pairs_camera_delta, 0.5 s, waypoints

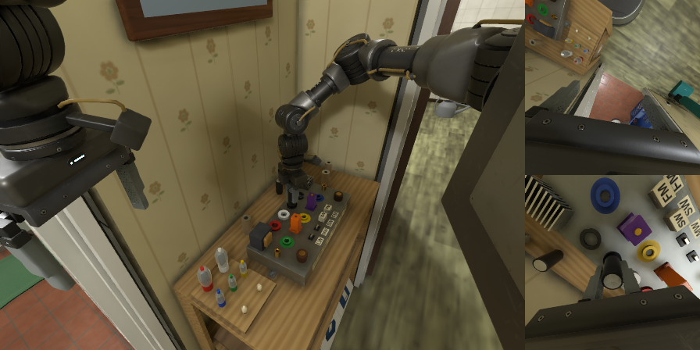R 104 75 884, 6 81 58, 45 50 -74, 29. L -187 70 298, 6 81 58, -28 57 -77, 110. Base. Camera 671, -6 -82 -58

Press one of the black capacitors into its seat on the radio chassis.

R: position x=+1 y=+18 z=+13 rotation rx=-0.2 ry=+0.0 rz=-0.1 grip=-28 | L: position x=-1 y=+0 z=+2 rotation rx=-0.1 ry=+0.0 rz=+0.0 | base forward=+0 left=+0 turn_left=+0.0
